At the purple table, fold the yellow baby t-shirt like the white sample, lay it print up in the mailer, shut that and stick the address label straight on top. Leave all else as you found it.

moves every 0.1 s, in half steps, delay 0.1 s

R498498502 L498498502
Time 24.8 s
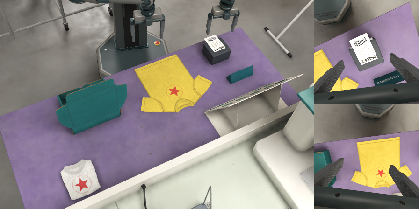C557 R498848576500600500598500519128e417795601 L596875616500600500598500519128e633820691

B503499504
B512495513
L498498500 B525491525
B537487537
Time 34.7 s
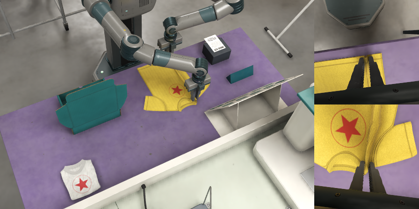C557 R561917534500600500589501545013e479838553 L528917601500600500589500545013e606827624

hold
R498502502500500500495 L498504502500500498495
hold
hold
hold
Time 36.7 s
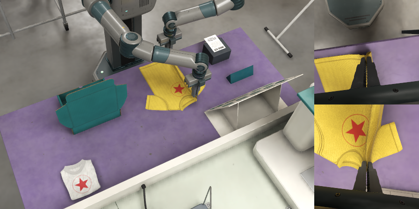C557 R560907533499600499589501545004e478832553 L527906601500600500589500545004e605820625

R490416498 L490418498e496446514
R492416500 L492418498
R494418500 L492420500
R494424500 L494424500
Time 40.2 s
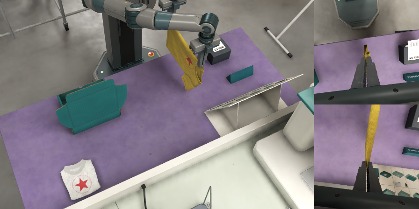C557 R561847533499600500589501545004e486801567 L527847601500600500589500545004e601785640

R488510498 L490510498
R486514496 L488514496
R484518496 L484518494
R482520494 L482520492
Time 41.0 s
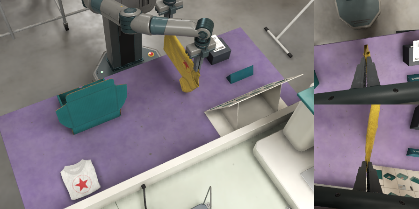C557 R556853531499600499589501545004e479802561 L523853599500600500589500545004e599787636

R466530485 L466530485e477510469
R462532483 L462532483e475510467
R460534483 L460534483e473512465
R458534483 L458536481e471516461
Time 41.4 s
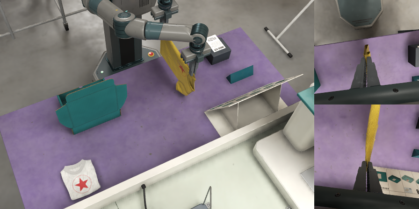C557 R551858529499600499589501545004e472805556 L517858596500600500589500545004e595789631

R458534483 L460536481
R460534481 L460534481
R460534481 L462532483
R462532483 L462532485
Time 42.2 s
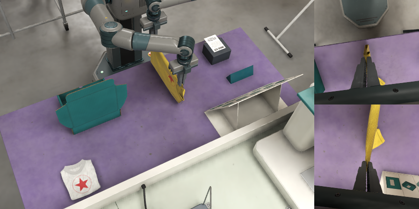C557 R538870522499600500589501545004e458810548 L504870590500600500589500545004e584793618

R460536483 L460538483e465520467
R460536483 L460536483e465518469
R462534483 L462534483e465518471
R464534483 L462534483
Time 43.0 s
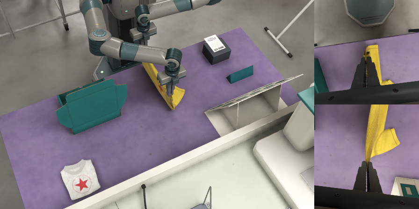C557 R525882516500600500589501545004e445817542 L492882583500600500589500545004e572800608

R482514492 L484516494
R488510496 L488510496
hold
hold
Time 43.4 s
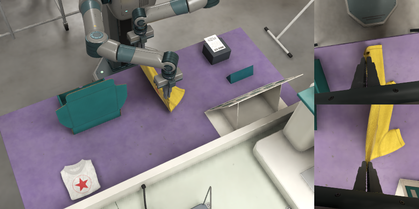C557 R522885514500600500589501545004e442819541 L489885582500600500589500545004e568802606

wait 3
R502496502
R504496504 L504498504
hold
R504498504
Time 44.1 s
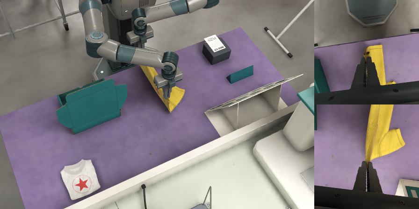C557 R522885514499600500589501545004e442819541 L489886582500600500589500545004e568802605

hold
hold
hold
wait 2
R504500506 L506500506498500502500
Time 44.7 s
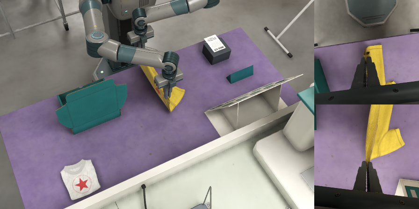C557 R523885514499600500589501545004e442819541 L489886582500600500589500545004e569802606

R512502508498500504500 L512502510498500504500
R522508513496500508500 L522508513496500508500
R532512519494500512500e556496517 L532512519494500512500
R541516523492500514500 L541518523492500514500
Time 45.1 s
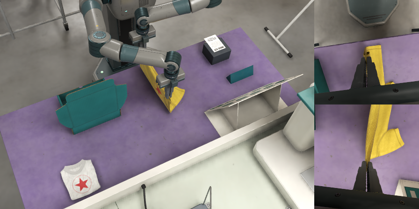C557 R525886515497600499589503545004e445819541 L491886583498600499589503545004e572803607

R545518525490500514500 L545520527492500516500
R545520525490500516500 L545522527492500516500e585530542
R543522525490500516500 L543522525492500516500
R541524523490500516500 L539524523492500516500
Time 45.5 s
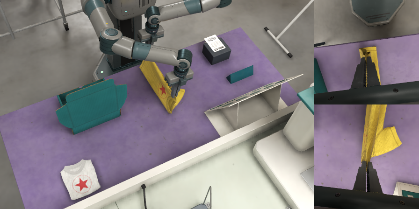C557 R532890519488599494589514544004e456819545 L499890587488599494588513545004e585807612

R539524521490500516500 L537526521492500518500
R535528521488500518500 L534528519490500518500
R535528521488500520500 L534530519490500520500
R533530521488500520500 L534530519488500520500
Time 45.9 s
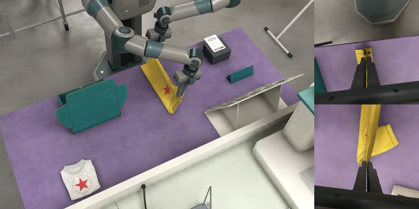C557 R539895522478597489587525543004e470821550 L505895590478597489587525544004e598813620

R530532519488500520500 L532530519490500520500
R528532517490500518500 L528530519490500518500
R526530515490498516500 L526530517492502516500
R524528513492498514500 L524530515492500514500
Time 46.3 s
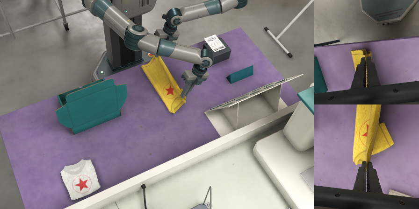C557 R545900526466593483583537541004e484825558 L511900593467593484583537542004e611823630

R520528514492498514500 L522530513492500514500e545548557
R520530514492500512500 L520530512492500514500e539544555
R518532512492500512500 L518532512492500512500
R518530512492500512500 L518530512494500512500
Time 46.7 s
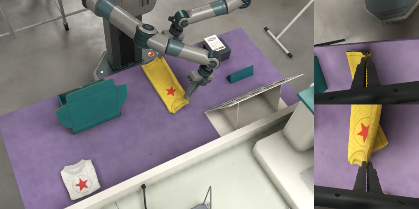C557 R549906528459589480579546540004e495832566 L516906595459589480580546540004e619832640

R518528512492500510500 L516530512494500510500
R524518511492496506500 L514524510494500510500
R518512508494496504500e546560561 L510520508
R504512506496500506500e533572551 L506514506496500506500
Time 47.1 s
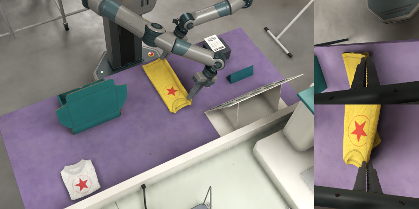C557 R553910529454586476576552539004e504839576 L519911597453585477576552538004e624839648

R488518506e525566533 L504512506
R484518506498502506500 L502510504498500504500
hold
hold
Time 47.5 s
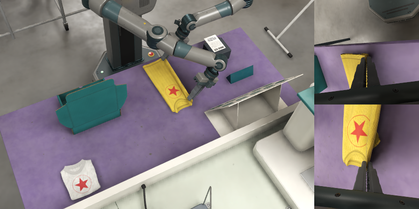C557 R554913530452584476575554538004e508849581 L520913597451584475575555537004e626842652

hold
L498498502
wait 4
L494498500
hold
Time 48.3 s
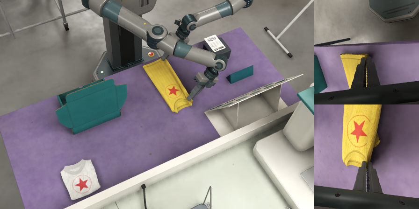C557 R554913530451584475575555538004e509849582 L520913597451584475575555537004e626842653

hold
L496500500
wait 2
R496498504500500498500 L500500502502500498500
R500500504502500496500 L502500504504500494500
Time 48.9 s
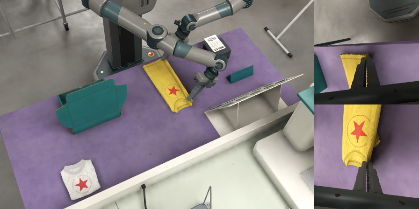C557 R554913530451584475575555538004e509849582 L520913597451584475575555537004e626843652

R502500504504500494500 L504500504504500492500
R502498504504500492510 L504498504504500492510
R500496506504500494508 L502498504502500494508
R496496504502500496509 L498496502502500498518
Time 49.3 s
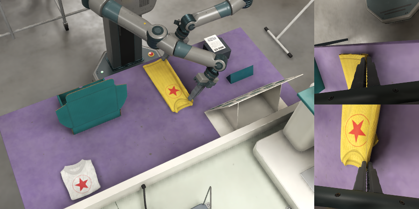C557 R555913530454586477576552538013e508849581 L521913598454586477577551539004e625841651

R496494504 L498494502
R496492504500500500504 L500492502500500500511
R500488508502500496500 L502490504502500496500
R504484510504500494500 L504486506504500490500
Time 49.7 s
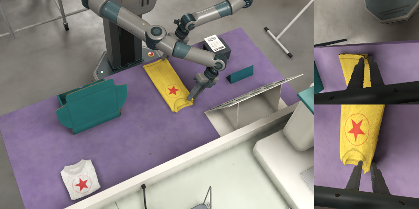C557 R555913530455586477577550539023e508848580 L521913598455586478577550539023e625840651

R510478512506502488500 L510480506508500484500
R516472514508500482503 L514472508510500480503
R516466514509500478500 L520466512510500480500
R512460512511500478503 L522462513510500482504
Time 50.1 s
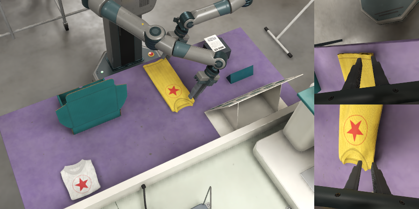C557 R558910532460589480580545540026e505846577 L523910599461590480581543541026e624835647

R504456508511506478500 L528456513510496486500
R496450506509510476504 L534450511510492488503e500446514
R486440504509518474500e434464438 L544442509510484492500e507448530
R480434502507524472504e426454436 L548438507512478494504e511450538
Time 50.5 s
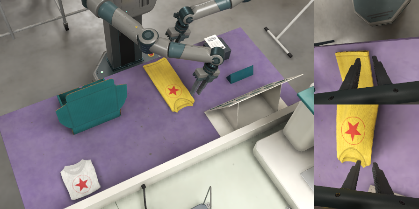C557 R560903533472595486586531540033e497843568 L528903601470594485583533544033e622826647

R478432503507528474500e429452442 L552436505512472496500e513456546
R480438504507528476503e435460452 L550438503512472498503e511462544
R482450504508524480500 L542450501510476498500
R486462502506520486500 L528462501506482498500
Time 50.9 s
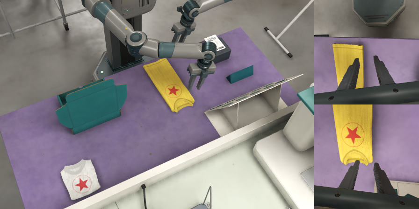C557 R557893533486599492595516528040e484835557 L537893601475596487577528558040e624817654

R490478502504512492500 L514478502504490498500
hold
hold
hold
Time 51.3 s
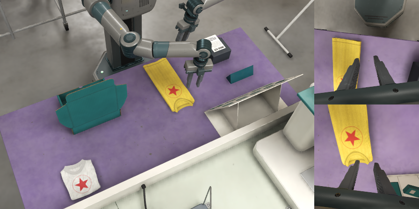C557 R556888533492600496598509520040e479833553 L541888601477596488572525565040e625815658

L498498500
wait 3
R494500500
hold
hold
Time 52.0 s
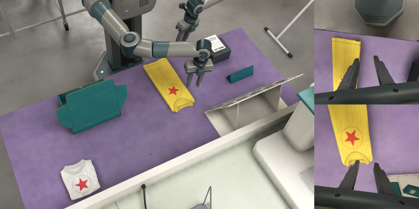C557 R556888533492600496598509520040e478833553 L541888601477597488572525565040e625814658

hold
hold
R492498500500502498500 L498500500500496500500
R486498500500504498500 L500500496500494500500
R476498499502510496500e474496485 L502500492502490502500
